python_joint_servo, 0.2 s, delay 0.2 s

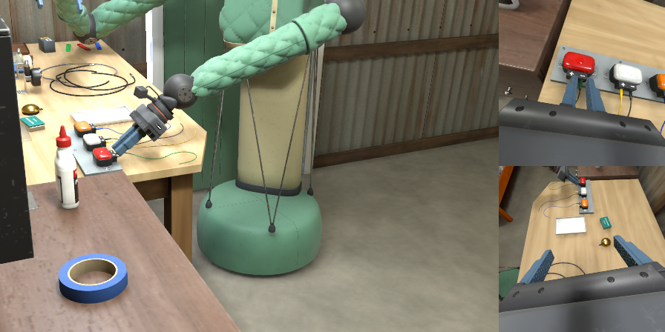R joints 0 56 30 124 -92 83 -28, 613 -520 280, 60 48 -63, 72 -67 18, 110. L joints 88 14 -111 67 -93 18 11, 1038 -132 40, 52 -58 -62, -75 -67 0, 16. Torso joints 631. Camera 2383 536 668, -89 -22 -41, -26 96 5
right.servo_j([0.005, 0.984, 0.527, 2.169, -1.602, 1.440, -0.496])
right.gripper.move(0.110)
left.servo_j([1.532, 0.244, -1.932, 1.164, -1.625, 0.315, 0.197])
left.gripper.move(0.016)
torso.move(0.631)

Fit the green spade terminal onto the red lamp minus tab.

right.servo_j([0.004, 0.983, 0.529, 2.170, -1.602, 1.441, -0.497])
left.servo_j([1.565, 0.281, -1.943, 1.231, -1.669, 0.320, 0.261])
